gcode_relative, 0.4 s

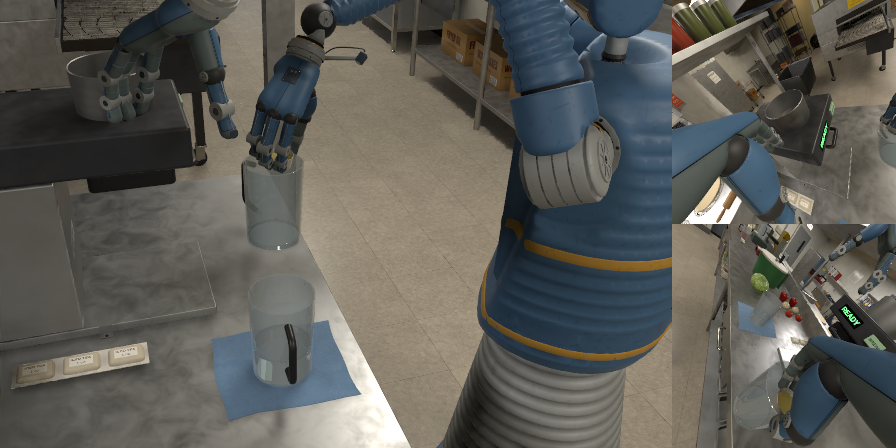R 672 83 207, 17 1 -99, -9 100 -1, 55, tips 26 32 198, 37 110 199, 8 115 200, -22 106 194. L 606 516 477, 0 0 -100, -100 0 0, 154, tips 26 17 196, 37 -167 198, 7 -168 200, -22 -169 194. Camera -98 1353 923, 38 -77 -52, -89 -46 2

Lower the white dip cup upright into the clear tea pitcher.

T1 G91 G1 X-0.3 Y0.4 Z-7.2 A0.0 B0.0 C0.0 S55.3
T1 M100 (middle) 0.0 -1.0 0.3
